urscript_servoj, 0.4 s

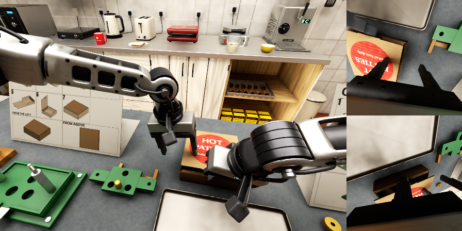R joints 98 42 -109 133 -115 62 -76, 359 -69 61, 30 27 -91, 4 95 30, 0. L joints 105 22 -113 99 -75 61 -115, 429 23 69, 1 -20 -98, 10 98 -19, 80. Torso joints 400. Base. Camera 126 9 427, 79 8 -61, 10 -99 0
servoj([1.7157, 0.7252, -1.8951, 2.3300, -2.0043, 1.0774, -1.3333]) # right
rq_move(255) # right
servoj([1.8342, 0.3926, -1.9639, 1.7315, -1.3038, 1.0647, -2.0058]) # left
rq_move(70) # left
set_torso([0.400])
set_base([0.000, 0.000, 0.0000])

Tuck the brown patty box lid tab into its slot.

servoj([1.8390, 0.3930, -1.9577, 1.7274, -1.2972, 1.0742, -2.0099]) # left
